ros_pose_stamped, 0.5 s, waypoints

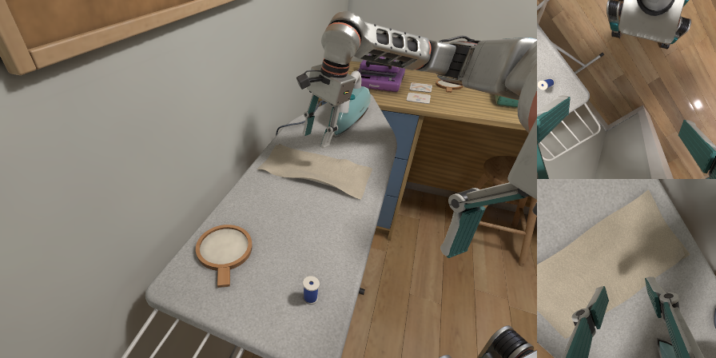R 271 -700 972, 13 -13 -98, 34 -93 17, 56. L 414 -65 1155, 0 0 -100, 0 100 0, 144. Camera 660 4 1422, -26 -76 -60, -94 35 -4
right_pose: {position: {x: 0.2706, y: -0.6997, z: 0.9717}, orientation: {x: 0.980, y: 0.178, z: 0.053, w: 0.075}}
right_gripper: {position: 0.0560}
left_pose: {position: {x: 0.4139, y: -0.0648, z: 1.1548}, orientation: {x: 0.001, y: -1.000, z: 0.001, w: 0.000}}
left_gripper: {position: 0.1440}

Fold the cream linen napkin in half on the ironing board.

right_pose: {position: {x: 0.2155, y: -0.5863, z: 0.9546}, orientation: {x: 0.935, y: 0.352, z: 0.014, w: 0.039}}
right_gripper: {position: 0.0594}
left_pose: {position: {x: 0.4141, y: -0.0647, z: 1.1548}, orientation: {x: 0.001, y: -1.000, z: 0.001, w: 0.000}}
